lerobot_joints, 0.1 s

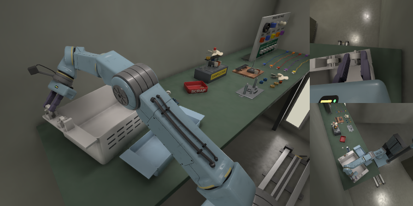R joints -13 51 -9 47 19 112 43, 678 250 1054, -19 74 -65, 97 25 -1, 26. Torso joints 442. Base. Camera 63 280 1387, 64 -54 -55, -64 -77 0
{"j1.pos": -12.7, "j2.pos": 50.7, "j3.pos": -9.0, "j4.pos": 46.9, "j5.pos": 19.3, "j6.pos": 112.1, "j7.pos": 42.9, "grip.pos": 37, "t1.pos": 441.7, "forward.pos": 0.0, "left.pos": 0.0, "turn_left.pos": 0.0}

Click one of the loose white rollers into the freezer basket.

{"j1.pos": -12.8, "j2.pos": 50.7, "j3.pos": -9.0, "j4.pos": 48.0, "j5.pos": 19.8, "j6.pos": 111.0, "j7.pos": 42.6, "grip.pos": 0, "t1.pos": 441.7, "forward.pos": 0.0, "left.pos": 0.0, "turn_left.pos": 0.0}
